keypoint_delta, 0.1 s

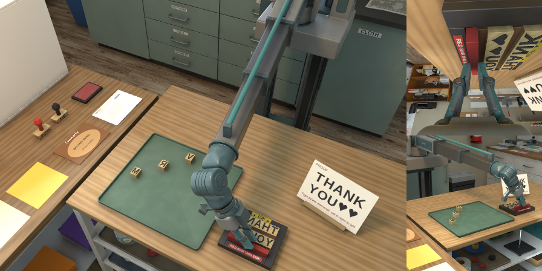R 123 942 481, 48 84 -25, 46 0 89, 13. Camera 997, 0 73 68, 100 0 0

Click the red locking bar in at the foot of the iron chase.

R502500499506500511494500489
